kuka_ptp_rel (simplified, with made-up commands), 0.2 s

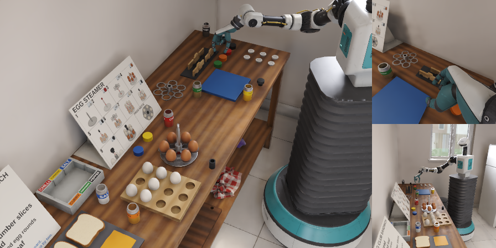R joints 7 52 101 51 -58 41, 509 -438 136, 15 39 -91, 92 -40 -2, 23, tips 15 20 124, 15 74 125, 7 43 75, -10 40 66, -21 39 59. Torso joints 325. Base. Camera 759 1373 1268, -3 -74 -67, -100 5 -1

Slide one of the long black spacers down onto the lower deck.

PTP_REL {A1 -4.95, A2 4.67, A3 -2.12, A4 -2.02, A5 5.05, A6 9.64}
GRIP(23.4)
